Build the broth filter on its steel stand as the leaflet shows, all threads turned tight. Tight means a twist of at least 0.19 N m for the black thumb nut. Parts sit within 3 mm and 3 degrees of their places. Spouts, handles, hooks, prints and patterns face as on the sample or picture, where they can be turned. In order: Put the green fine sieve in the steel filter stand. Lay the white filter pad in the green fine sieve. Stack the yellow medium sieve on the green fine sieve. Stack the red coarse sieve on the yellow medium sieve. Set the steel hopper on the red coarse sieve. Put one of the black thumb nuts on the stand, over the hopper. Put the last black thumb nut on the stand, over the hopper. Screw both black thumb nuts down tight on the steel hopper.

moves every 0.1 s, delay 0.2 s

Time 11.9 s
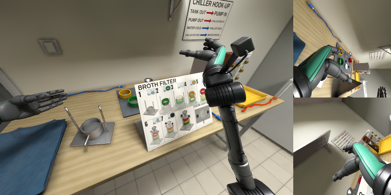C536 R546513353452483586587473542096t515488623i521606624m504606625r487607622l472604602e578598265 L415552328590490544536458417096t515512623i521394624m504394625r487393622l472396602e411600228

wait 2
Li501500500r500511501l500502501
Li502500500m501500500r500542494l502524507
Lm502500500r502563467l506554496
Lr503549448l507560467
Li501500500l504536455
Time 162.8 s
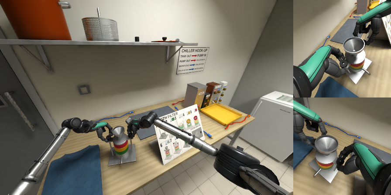C528 R476623362469594486458500591022t515527624i524564625m506564624r490540564l479539558e570581297 L441622355534594493481500402030t515477624i523432624m506431625r490457556l478458551e409596254

Ri499491497r500500497 Lt500501500i500498501r500501505l500501504
Rt501514496i499493498m500495498r500500497l500500498 Li500498501r500501504l500501503
Rt501517495i498492497m500494497r500500497l500500498 Lr500499505l500499504
Rt501519494l500500498 L499500501l501501504
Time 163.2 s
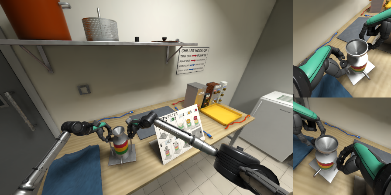C528 R476623362469594486458500591022t515527624i524564625m506564625r491540560l479539554e570581297 L441622355534594497491500400034t515478624i523430625m506428625r490459561l478460555e409597252

Rr499501498l500501498 L494501507i500499500r500500503l501501504
Ri499491498 L489501514
Rt501518495m500493498l500501499 L490501518r500501501
Rr500501499l500501499 L495501520500500501500r500501501
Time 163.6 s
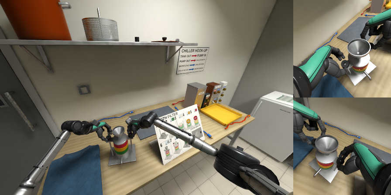C528 R476623362469594486458500591022t515527624i523564625m506564624r490540557l479540552e570581297 L439622358534594497491500400037t515480625i523428626m506428625r490459565l479461559e409596255

L505501519t500495500
L513500516
Rr500502499l500501499 L519500509t504495500
L522500501
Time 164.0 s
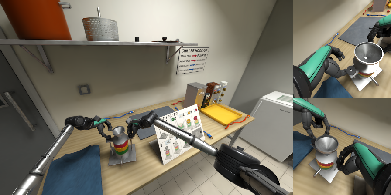C528 R476623362469594486458500591022t515527624i524563625m506564625r490541557l478541551e571581296 L439623366534594497491500400035t512478624i523428626m506428625r490460566l479461560e412593261

L519500491t505501500
L513501483
L504502480t502505500
L495501481
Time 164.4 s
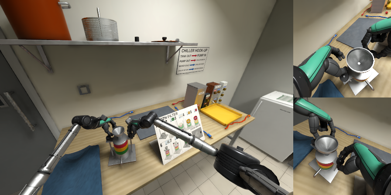C528 R476623362469594486458500591022t515527624i524563625m506564625r490543556l478542550e570581296 L446622363534594497491500400030t517473624i523428626m506428625r490460566l479461560e414596260

L487500486t498506501
L483500492
L482500501t497503501
L483500508t496501500
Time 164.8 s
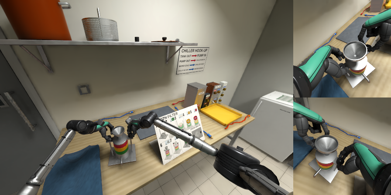C528 R476623362469594486458500591022t515527624i524563625m506564625r490543556l478542550e570581297 L442623357534594497491500400037t518480625i523428626m506428625r490460566l479461560e410597254

L489500514
L496500518t497497499
L505500519t498495499
L512500516t500494499
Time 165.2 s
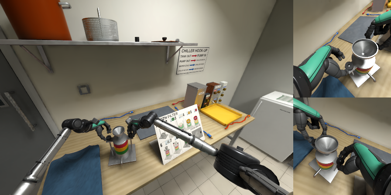C528 R476623362469594486458500591022t515527624i524563625m506564625r490543556l478542550e570581297 L437623362534594497491500400040t513483625i523428626m506428625r490460566l479461560e410595258

L518500509t503494500
L522500501
L520500491t505500501
L514501483t505503501
